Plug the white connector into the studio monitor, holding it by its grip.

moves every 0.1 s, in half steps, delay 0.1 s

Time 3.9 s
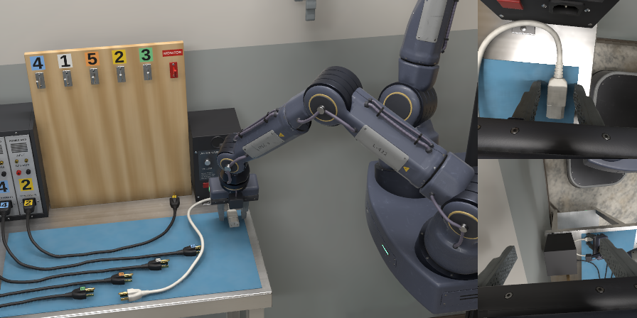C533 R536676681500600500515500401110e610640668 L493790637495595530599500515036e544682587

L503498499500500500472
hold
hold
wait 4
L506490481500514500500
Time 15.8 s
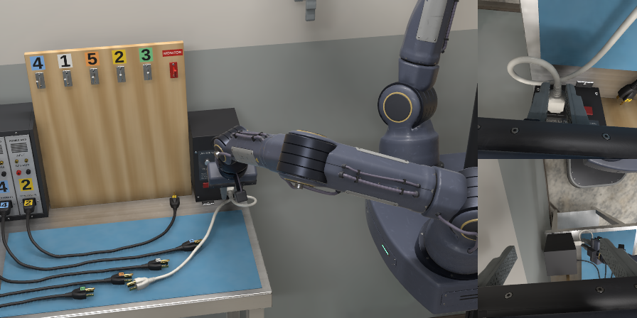C533 R536676681500600500515500401110e610640668 L492781646494589545401500486019e530697556

L501496503500500500496
L501496509
L499496519
L498496527
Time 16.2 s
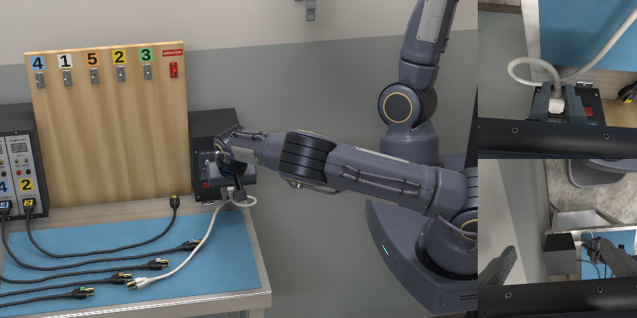C533 R536676680500600500515500401110e610640668 L492781646494590544401501486018e530697556

L498494532
L501492537
L500492543
L499492545
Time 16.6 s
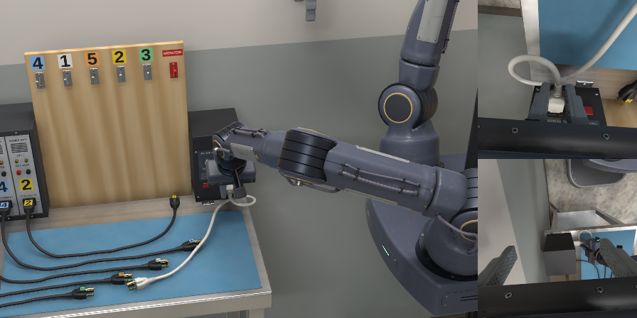C533 R536676680500600500515500401110e610640668 L492780647495591542401501486020e530698559

L499492545509500504504
hold
L500492539512500503504
hold
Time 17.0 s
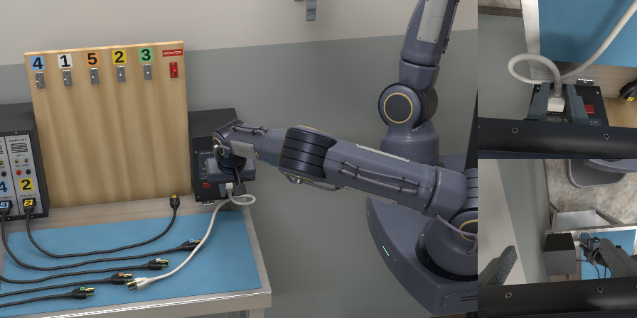C533 R536676680500600500515500401110e610640668 L491780648495591541401500486021e530698561

hold
L501492537
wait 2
L503494520509500504519
L503490503509500504539
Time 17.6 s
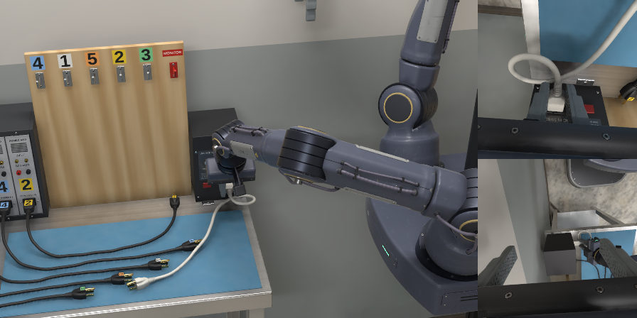C533 R536676680500600500515500401110e610640668 L491780648495591542401501486021e530698561

L503476460
L506444442504498500530
L510428437
L512428438500500500500
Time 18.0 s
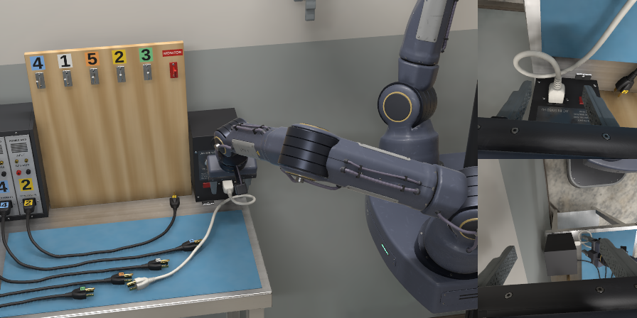C533 R536676681500600500515500401110e610640669 L492774645493589545401500486074e531693554

L509442454
L507462472
L505482487
hold
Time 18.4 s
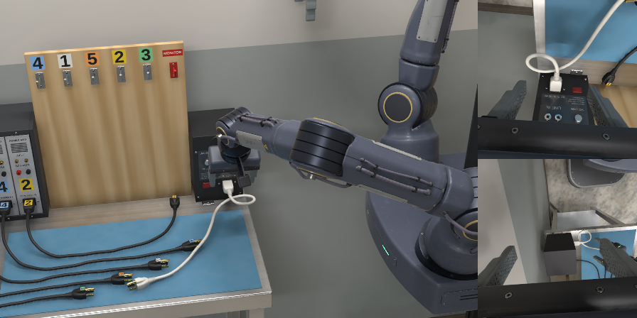C533 R536676680500600500515500401110e610640668 L494762634493589545401500486080e535684544

L503498499
hold
hold
hold
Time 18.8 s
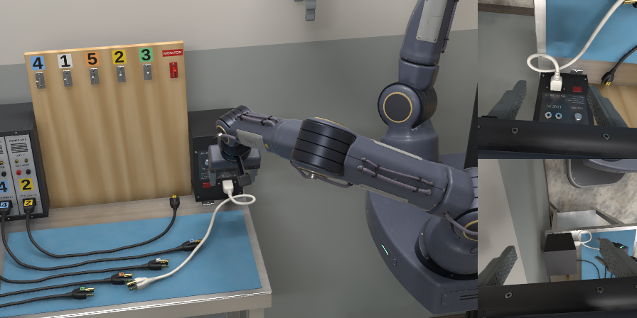C533 R536676681500600500515500401110e610640668 L494762634494589545401500486080e535684543

hold
hold
hold
hold
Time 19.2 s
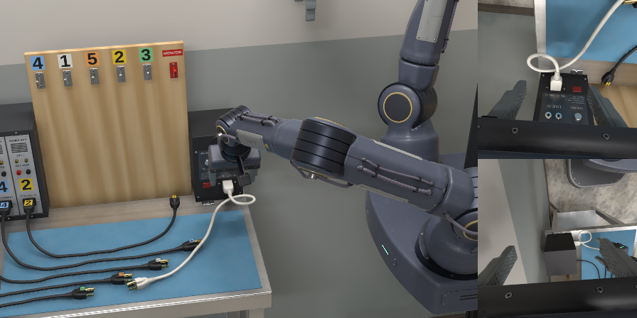C533 R536676681500600500515500401110e610640668 L494762634494589545401500486080e535684543

done
